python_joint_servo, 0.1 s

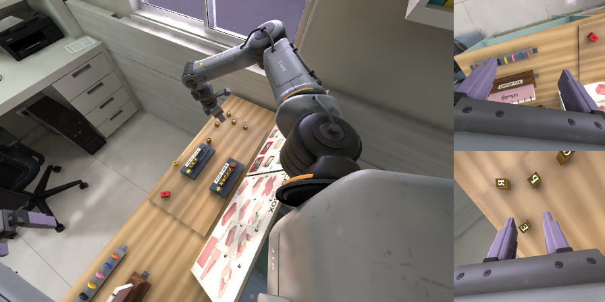R joints 91 80 -122 82 -76 -8 54, 293 -655 97, -27 -22 -94, -64 77 0, 40. L joints 63 -23 -9 51 3 -115 154, 640 -34 330, 0 -6 -100, -74 -67 4, 94. Torso joints 660. Base. Head -81 60. Camera 170 -66 796, 7 -49 -87, -99 -15 0
right.servo_j([1.590, 1.394, -2.128, 1.435, -1.330, -0.138, 0.943])
right.gripper.move(0.040)
left.servo_j([1.093, -0.398, -0.160, 0.896, 0.049, -2.006, 2.694])
left.gripper.move(0.094)
torso.move(0.660)
base.move(0.000, 0.000, 0.000)
head.move(-1.422, 1.050)

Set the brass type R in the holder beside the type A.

right.servo_j([1.538, 1.380, -2.124, 1.221, -1.298, -0.055, 0.864])
